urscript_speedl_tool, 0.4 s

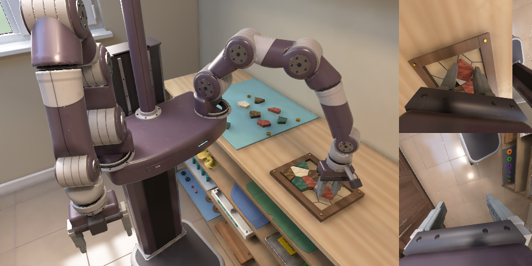R -233 578 365, 0 100 0, 92 0 39, 94. L 414 726 619, 0 100 1, -100 0 0, 37. Base. Camera 1645, -1 60 80, 100 2 0

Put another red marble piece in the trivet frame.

speedl(in_tool([0.001, 0.000, 0.000, 0.00, 0.00, 0.00]), a=5) # right
rq_move(0) # right
speedl(in_tool([0.005, -0.001, 0.008, 0.00, 0.00, 0.00]), a=5) # left
rq_move(167) # left
set_base([0.000, 0.000, 0.000])
